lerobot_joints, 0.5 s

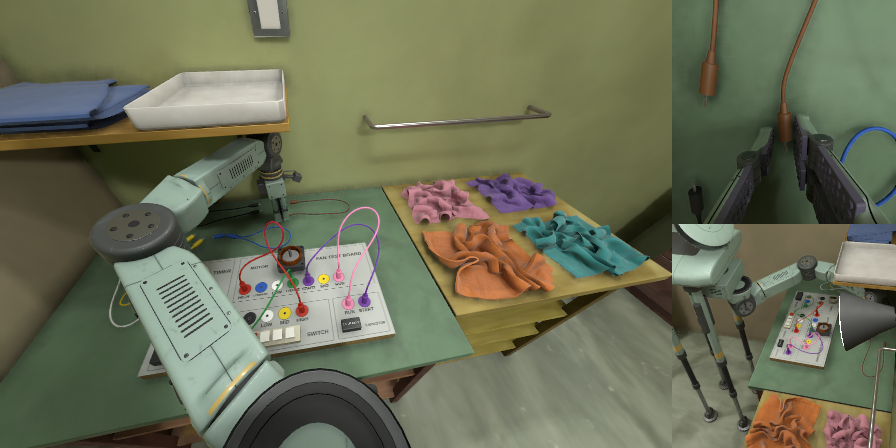R joints -44 101 93 75 78 89 48, 832 62 21, 0 -1 -100, -98 -18 0, 20. Torso joints 558. Base. Camera 237 -15 513, 72 -13 -69, -18 -98 0
{"j1.pos": -43.8, "j2.pos": 100.9, "j3.pos": 93.4, "j4.pos": 75.1, "j5.pos": 78.2, "j6.pos": 89.4, "j7.pos": 48.5, "grip.pos": 17, "t1.pos": 558.4, "forward.pos": 0.0, "left.pos": 0.0, "turn_left.pos": 0.0}

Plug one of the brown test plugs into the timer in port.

{"j1.pos": -42.1, "j2.pos": 100.8, "j3.pos": 93.6, "j4.pos": 74.6, "j5.pos": 78.3, "j6.pos": 89.3, "j7.pos": 47.4, "grip.pos": 17, "t1.pos": 558.4, "forward.pos": 0.0, "left.pos": -0.1, "turn_left.pos": 0.0}
